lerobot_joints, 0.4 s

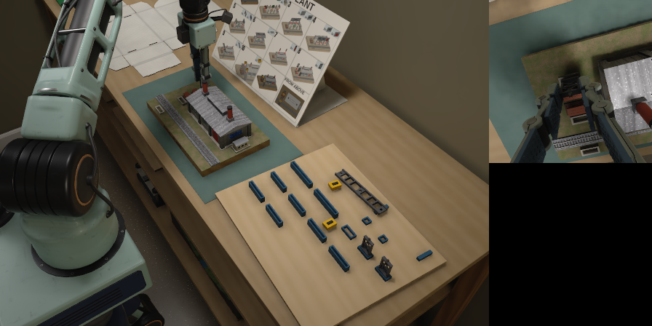R joints -50 62 -14 61 15 58 36, 502 439 82, 0 0 -100, -1 -100 0, 25. Torso joints 424. Base. Camera 22 -524 871, 37 58 -73, 83 -55 -2
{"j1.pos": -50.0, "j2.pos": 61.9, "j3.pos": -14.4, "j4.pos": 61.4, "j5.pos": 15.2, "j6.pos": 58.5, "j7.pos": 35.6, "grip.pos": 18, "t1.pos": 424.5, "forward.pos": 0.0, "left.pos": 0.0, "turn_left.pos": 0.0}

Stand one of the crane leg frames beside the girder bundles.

{"j1.pos": -50.1, "j2.pos": 62.2, "j3.pos": -14.3, "j4.pos": 61.6, "j5.pos": 15.2, "j6.pos": 58.0, "j7.pos": 35.6, "grip.pos": 0, "t1.pos": 424.5, "forward.pos": 0.0, "left.pos": 0.0, "turn_left.pos": 0.0}
